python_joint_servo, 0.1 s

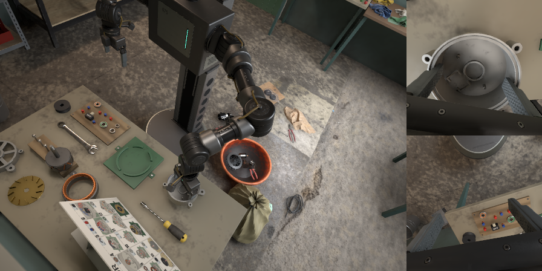R joints 119 20 -95 135 -74 22 -153, 367 -123 239, 0 0 -100, 0 100 0, 110. L joints 99 56 -114 86 -73 6 -75, 522 487 69, 1 0 -100, -25 -97 0, 101. Torso joints 729. Base. Camera 854 664 973, -52 -26 -81, -65 73 18
right.servo_j([2.070, 0.346, -1.661, 2.349, -1.289, 0.389, -2.676])
right.gripper.move(0.110)
left.servo_j([1.719, 0.979, -1.985, 1.499, -1.280, 0.102, -1.302])
left.gripper.move(0.101)
torso.move(0.729)
base.move(0.000, 0.000, 0.000)

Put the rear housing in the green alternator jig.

right.servo_j([2.081, 0.351, -1.655, 2.349, -1.289, 0.403, -2.677])
left.servo_j([1.761, 0.892, -2.015, 1.577, -1.262, 0.120, -0.907])
left.gripper.move(0.108)
torso.move(0.724)
